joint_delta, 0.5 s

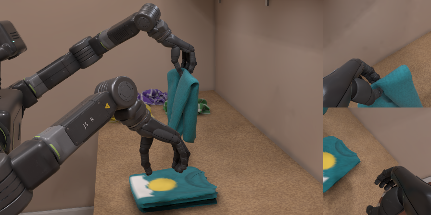R joints 120 74 -86 113 86 -77 30, 484 -328 183, 0 0 -100, 98 18 0, 52, tips 15 13 124, 21 80 125, 4 80 125, -13 81 122, -27 83 110. L joints 128 17 -86 60 79 -86 46, 654 98 320, 5 0 -100, -100 -5 -5, 4, tips 12 -39 123, 21 -57 126, 4 -58 126, -13 -53 123, -28 -54 109. Torso joints 183. Base. Camera 318 -1195 576, 19 95 -27, 98 -20 -4

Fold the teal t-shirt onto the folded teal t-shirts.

R500501500500500500499499t500500500i500500500m500500500r500500500l500500500 L500499500499500500500496t504482493i499512495m500507497r500501499l500499500 B500500500
